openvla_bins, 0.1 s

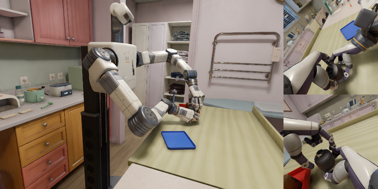R 323 137 1043, 55 35 76, 76 17 -63, 48, tips 16 15 124, 24 78 125, 7 78 125, -10 42 56, -22 42 51. L 326 84 1033, -3 97 24, -25 -24 94, 66, tips 15 -6 124, 24 -87 126, 6 -87 126, -10 -40 66, -22 -40 59. Base. Camera 1281, 3 -97 -23

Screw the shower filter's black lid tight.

128 128 128 128 128 128 89 128 128 128 128 128 128 128 128 128 128 128 128 128 128 128 128 129 128 129 102 122 174 128 128 128 128 128 128 128 128 128 128 128 128 128 128 128 128 128 128
